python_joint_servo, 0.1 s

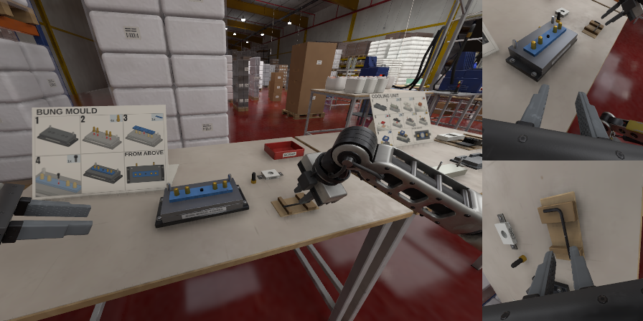R joints 62 50 -49 115 -120 91 130, 502 -205 921, 49 12 -86, -84 -18 -51, 21. L joints 73 100 -64 131 -55 45 -33, 373 240 1001, 48 -68 -56, -82 -57 -1, 39. Torso joints 317. Base. Head -5 27. Camera 131 -8 1220, 89 -8 -45, -9 -100 0
right.servo_j([1.080, 0.864, -0.852, 2.000, -2.091, 1.588, 2.264])
right.gripper.move(0.021)
left.servo_j([1.279, 1.740, -1.117, 2.291, -0.958, 0.778, -0.577])
left.gripper.move(0.039)
torso.move(0.317)
base.move(0.000, 0.000, 0.000)
head.move(-0.087, 0.467)

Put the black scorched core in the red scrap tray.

right.servo_j([1.133, 0.904, -0.875, 2.060, -2.114, 1.617, 2.096])
right.gripper.move(0.024)
left.servo_j([1.279, 1.740, -1.117, 2.291, -0.959, 0.778, -0.576])
head.move(-0.088, 0.467)
